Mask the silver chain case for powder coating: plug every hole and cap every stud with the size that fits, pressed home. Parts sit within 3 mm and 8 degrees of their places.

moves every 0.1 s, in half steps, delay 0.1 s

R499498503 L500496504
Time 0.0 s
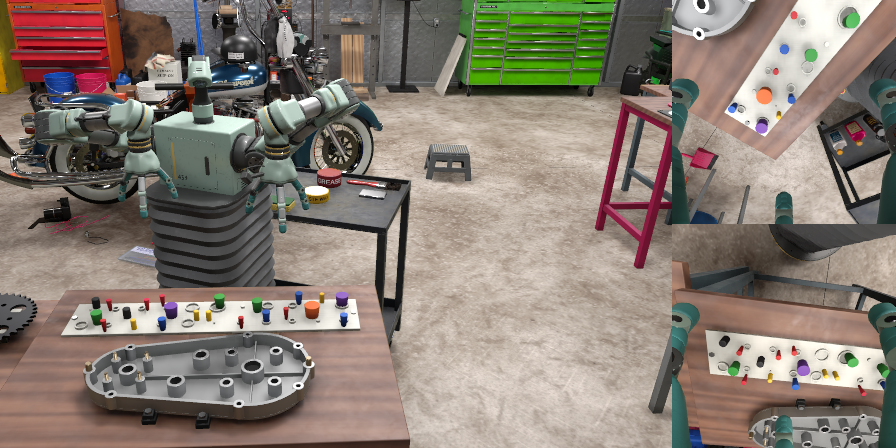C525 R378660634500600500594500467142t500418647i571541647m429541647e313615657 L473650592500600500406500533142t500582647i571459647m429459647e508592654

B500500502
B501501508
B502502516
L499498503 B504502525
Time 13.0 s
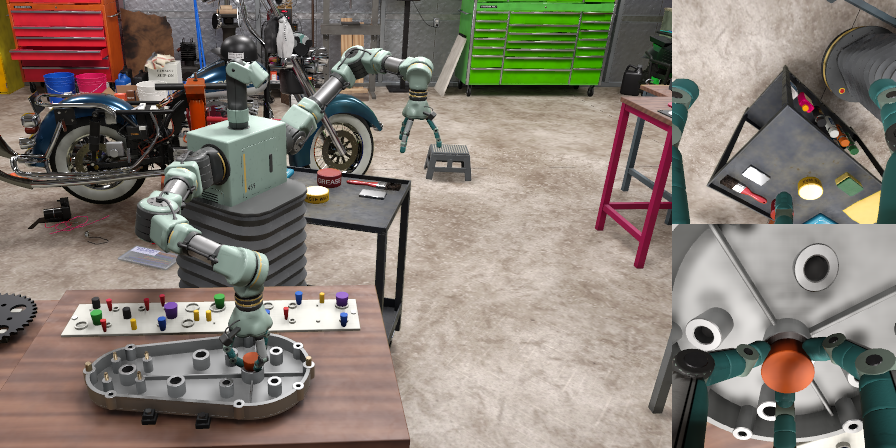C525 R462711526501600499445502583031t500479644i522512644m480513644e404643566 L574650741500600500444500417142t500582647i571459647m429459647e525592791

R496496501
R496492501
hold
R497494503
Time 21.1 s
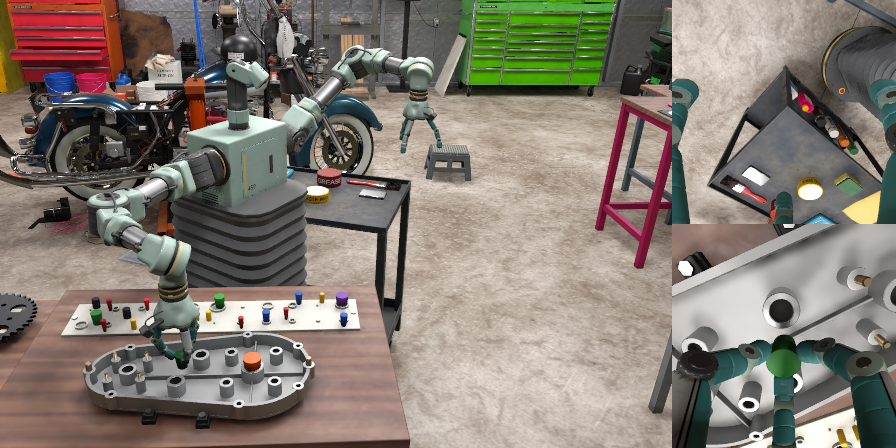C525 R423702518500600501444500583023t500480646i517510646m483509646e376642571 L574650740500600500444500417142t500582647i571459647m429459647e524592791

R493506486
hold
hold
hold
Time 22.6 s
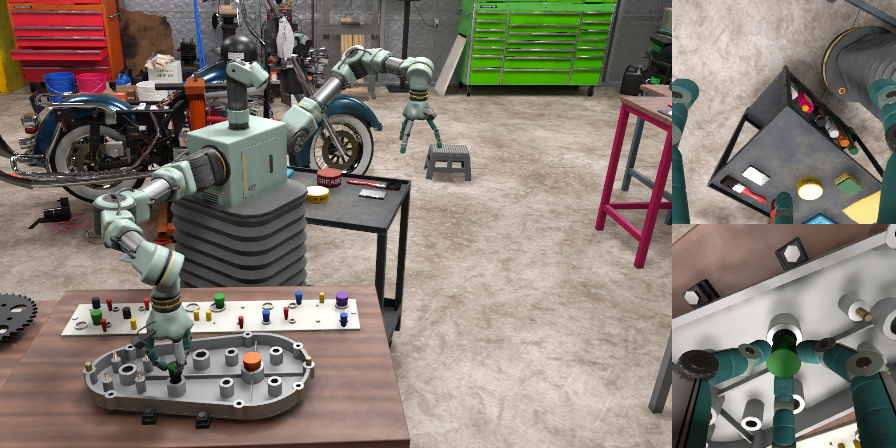C525 R422704513500600500444500583023t500480646i517510646m483509646e379642570 L574650740500600500444500417142t500582647i571459647m429459647e524592791

R499516503
R499512503
hold
hold
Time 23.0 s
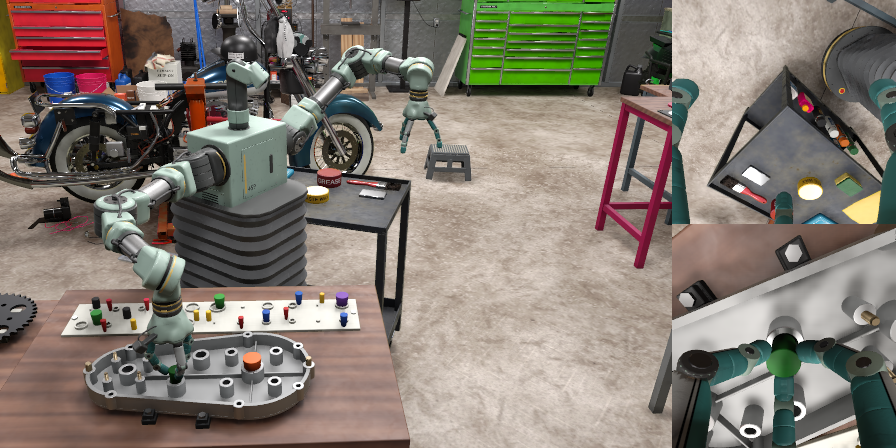C525 R422707513500600500444500583023t500480646i517510646m483510646e379643570 L574650740500600500444500417142t500582647i571459647m429459647e524592791

hold
R497508503t500508496i491493495m510495495
R497518503t500516492i481488489m520490489
R497524503t500524486i471482479m529484479
R499522503t500524486i470482479m529483479
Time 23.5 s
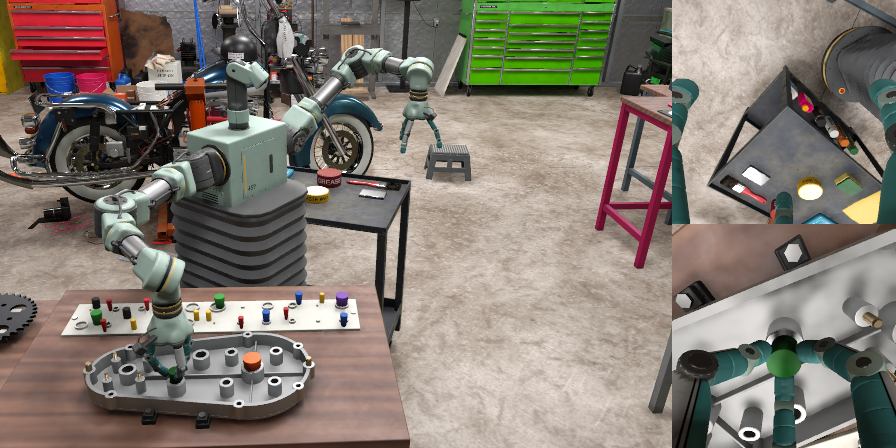C525 R422708513500600500444500583022t500480646i517510646m484510646e379643570 L574649740500600500444500417142t500582647i571459647m429459647e524592791

R497532503
R497544503m527483481
R497546503t500522488i470483479m527483480
R497538503
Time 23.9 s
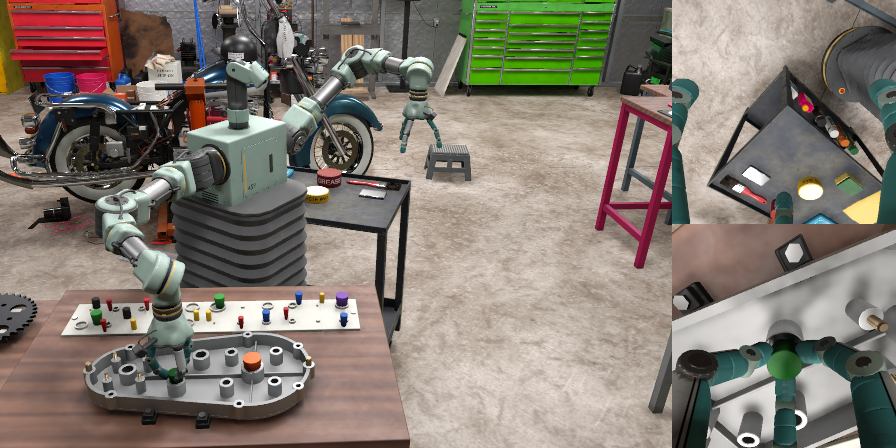C525 R422709513501600498444502583020t500482644i517509645m486509644e380644570 L574650741500600500444500417142t500582647i571459647m429459647e524592791

R496514501
R496490501
R498486501
hold
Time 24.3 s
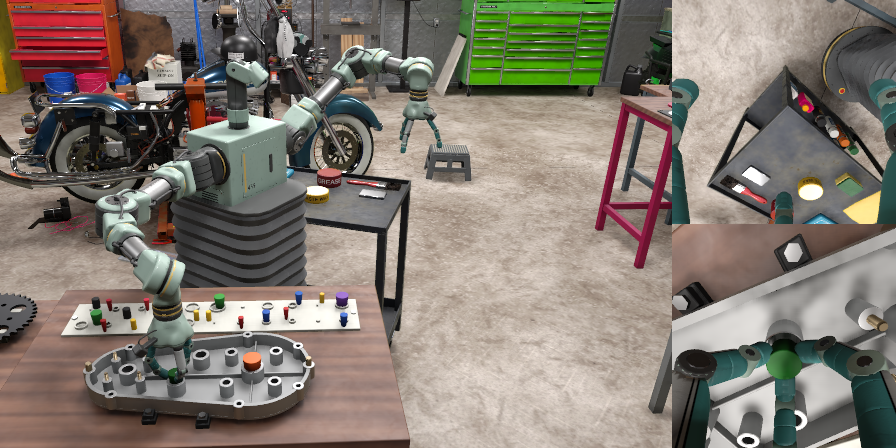C525 R422709513500600499444501583021t500481644i517509644m486509644e380644570 L574650741500600500444500417142t500582647i571459647m429459647e525592790

hold
R498490505i470482479m528481479
hold
Rt500517491i476486485m522486485
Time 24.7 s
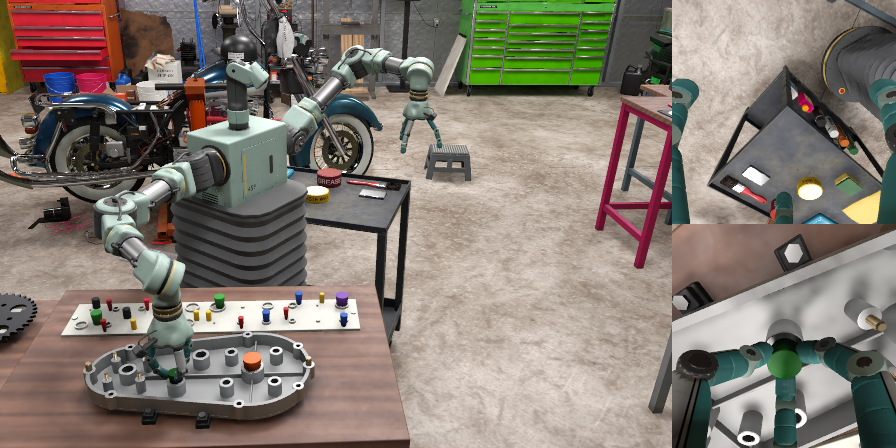C525 R422709513500600500444500583021t500481645i517510645m486510645e379644570 L574649740500600500444500417142t500582647i571459647m429459647e524592791

R499494503t500506497i491495496m508495496
R500496504t500499500i500501500m500501500
Rt500498500i502501500m499501500
R500492504t500498500i502502500m498502500
R496474506t500497500i503502500m497502500
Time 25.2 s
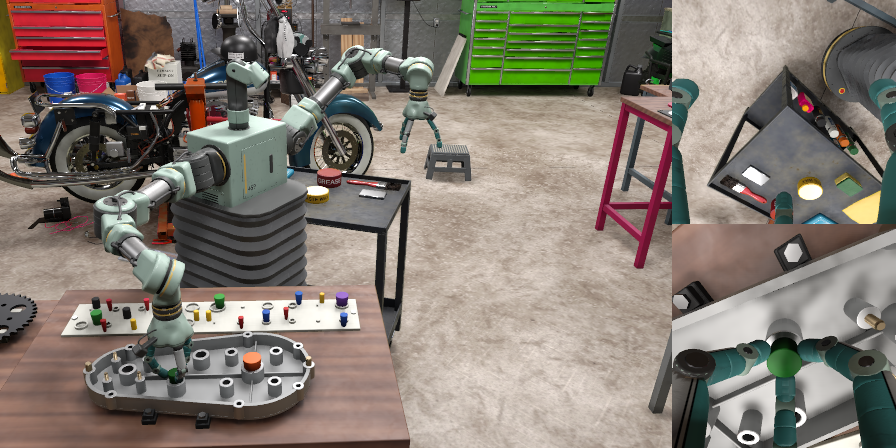C525 R422709513500600500444500583026t500478645i519511646m484511645e379644570 L574649740500600500444500417142t500582647i571459647m429459647e524592791

R488458513t500490500i508505500m490505500
R463456537500506500500t500488501m490504501
R434468565500510500500t500492501i506503501
R411484588500514500500t500498501i503502501m496502501
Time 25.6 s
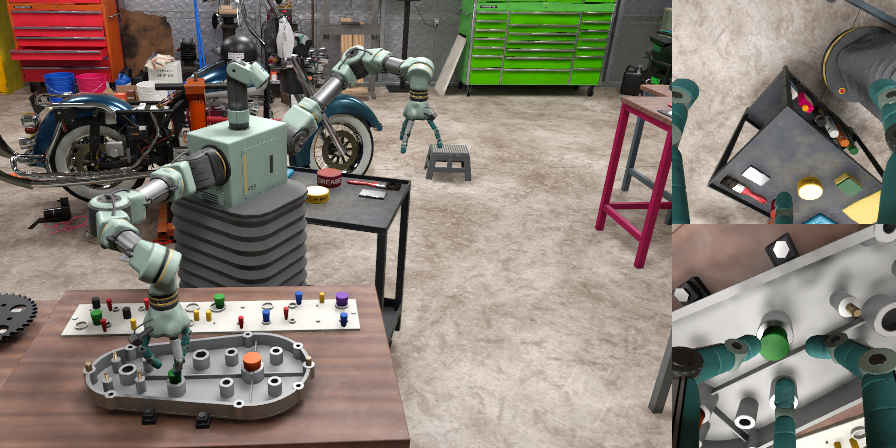C525 R418703517500600500446500584045t500468646i526515646m475515646e376643571 L574650740500600500444500417142t500582647i571459647m429459647e524592791

R402492598500514500500
R399498601500514500500m498501500e390552566
R401498601502514499500e399558572
R401500601503514501500m499500500
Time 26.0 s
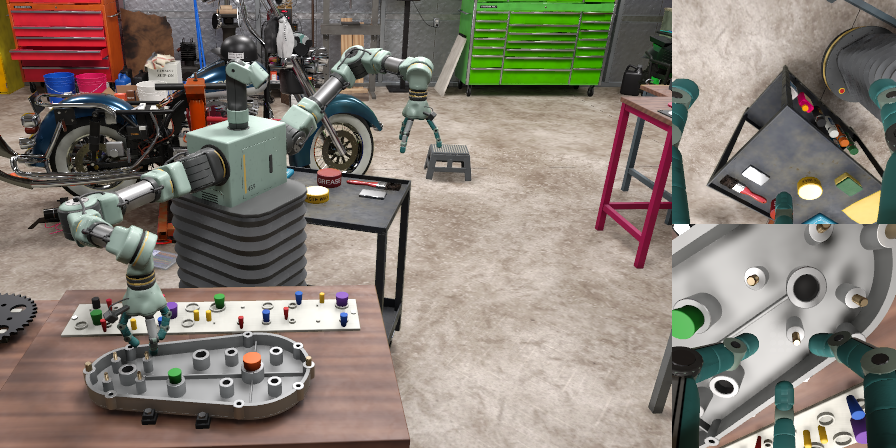C525 R402702533500600499453501588048t500468647i528516647m472516646e354649582 L574649740500600500444500417142t500582647i571459647m429459647e524592791

R401498601503514501500
R399498601501514502500
R397496602500514500500
R397498602502514499500e417500610
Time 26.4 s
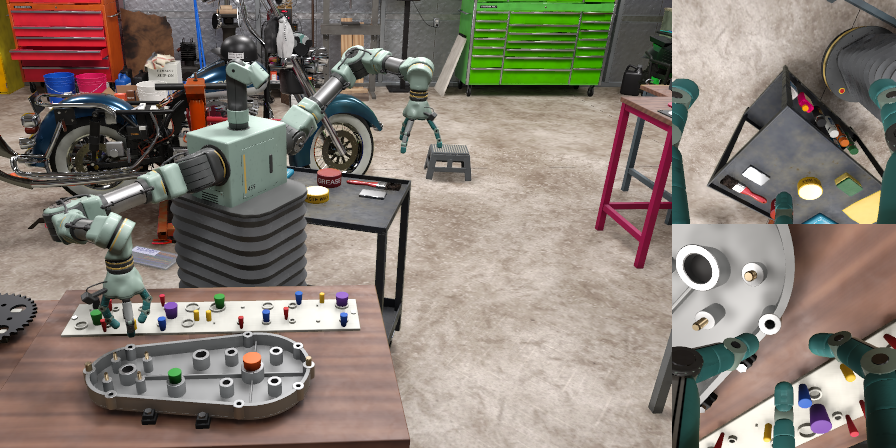C525 R385702550500600499460501592049t500468647i528516647m472516646e338658597 L574650740500600500444500417142t500582647i571459647m429459647e524592791

R396498600502516499500
R398502599503516501500
R402506598501514502500
R410518591501514502500e456514617
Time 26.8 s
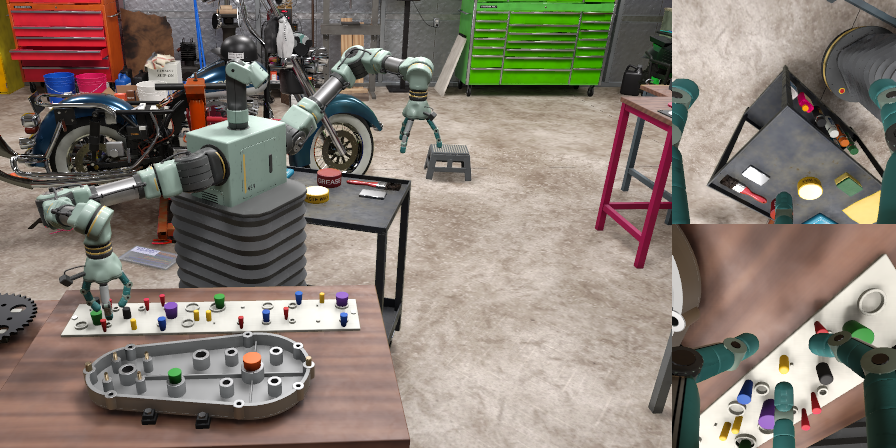C525 R367702567500600500469500595049t500468647i528516647m472516646e324659617 L574649740500600500444500417142t500582647i571459647m429459647e525592791

R420528578500512500500e466524611
R442538558502510499500
R464540537
R483528517
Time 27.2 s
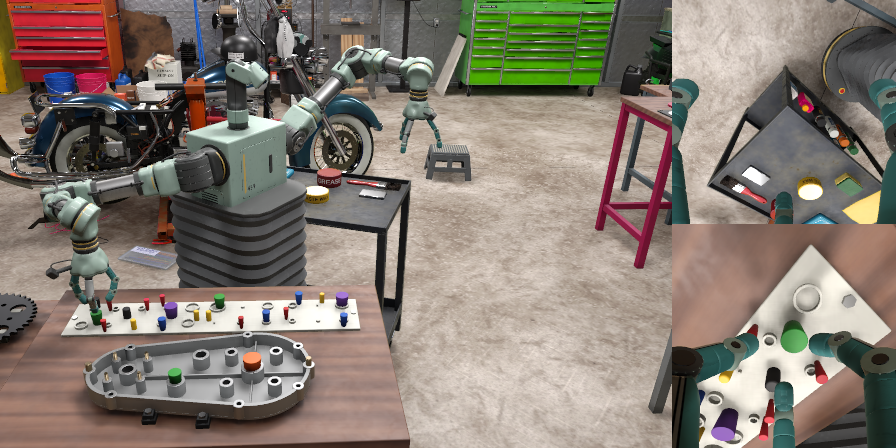C525 R354708580500600500476500597049t500468647i528516647m472516646e317662637 L574650741500600500444500417142t500582647i571459647m429459647e525592790

R494514507500500500500
hold
hold
hold
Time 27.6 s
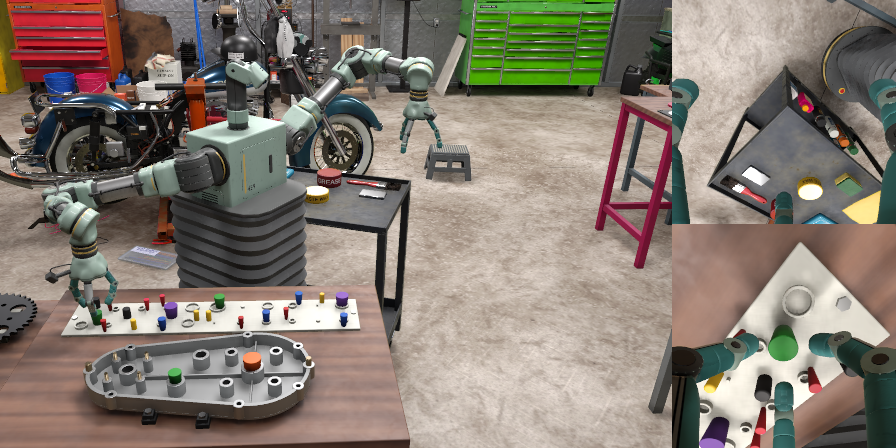C525 R353711581500600500476500597049t500468647i528516647m472516646e317664640 L574650740500600500444500417142t500582647i571459647m429459647e525592790

hold
hold
R497498499
hold
hold
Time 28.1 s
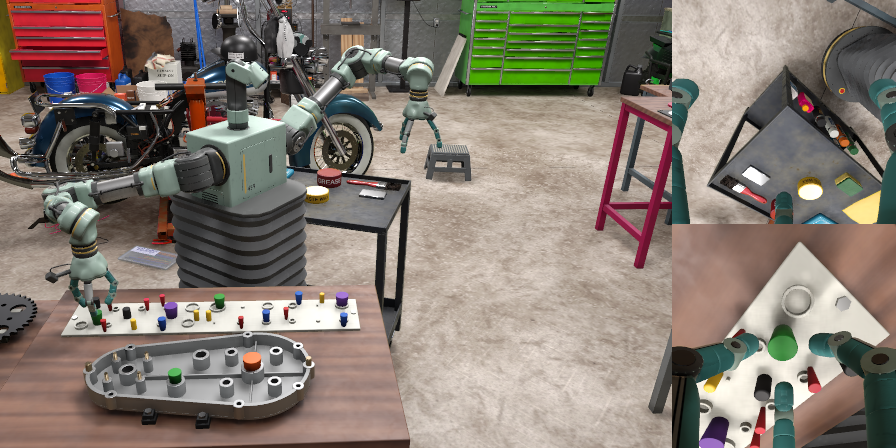C525 R353711582500600500476500597049t500468647i528516647m472516646e317664640 L574650740500600500444500417142t500582647i571459647m429459647e525592790

R496498501
hold
hold
hold
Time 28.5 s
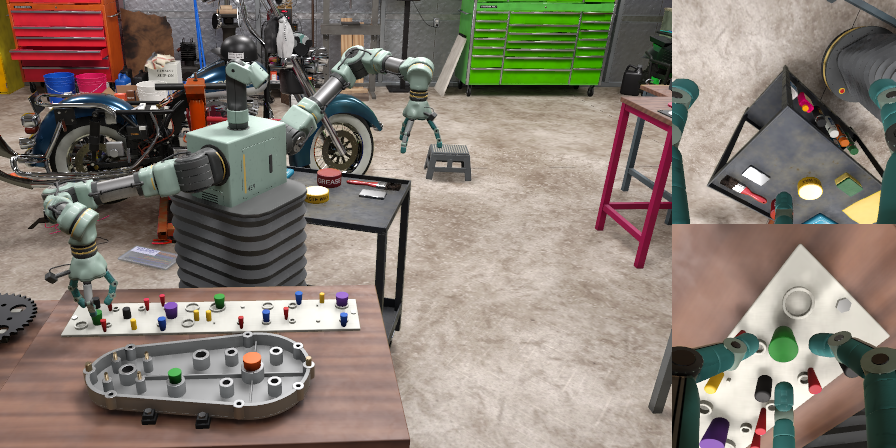C525 R353711581500600500476500597049t500468647i528516647m472516646e317663640 L574650740500600500444500417142t500582647i571459647m429459647e525592790

R498512501t500505500i496497500m504498500
R500526500
R500530500t500505500i495497500m504498500
R499524503t500505500i495498500m504498500
